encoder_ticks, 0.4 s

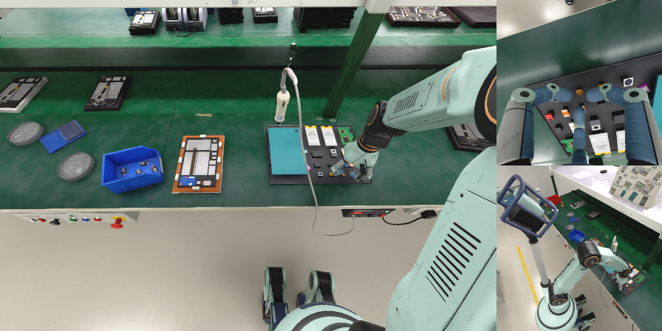R joints 11 22 110 4 37 -65, 427 -84 35, 0 0 -100, 63 78 1, 24, tips 0 -20 132, 17 10 133, -17 10 133. Torso joints 160. Base. Head 5 58. Camera 49 216 636, 53 5 -85, 9 -100 0
2171,2296,3304,2093,2467,1312,24,0,-20,132,17,10,133,-17,10,133,160,0,0,2048,2104,2708

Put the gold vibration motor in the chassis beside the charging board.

2171,2315,3307,2095,2445,1311,19,0,-19,132,15,9,133,-15,9,133,160,0,0,2048,2104,2707
